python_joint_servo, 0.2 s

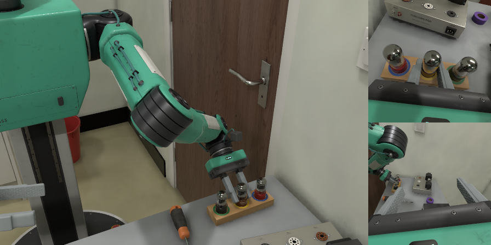R joints 37 27 -26 111 96 -54 123, 581 -34 347, 20 98 -7, 92 -16 36, 110. L joints 86 -5 137 126 -17 -99 37, 444 462 46, 82 1 -57, 0 -100 -1, 30. Torso joints 620. Camera 1080 0 768, -77 35 -53, 42 91 -1
right.servo_j([0.652, 0.476, -0.448, 1.941, 1.675, -0.944, 2.149])
right.gripper.move(0.110)
left.servo_j([1.505, -0.081, 2.385, 2.202, -0.303, -1.733, 0.646])
left.gripper.move(0.030)
torso.move(0.620)

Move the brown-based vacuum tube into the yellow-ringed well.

left.servo_j([1.504, -0.087, 2.381, 2.201, -0.314, -1.715, 0.652])
left.gripper.move(0.020)
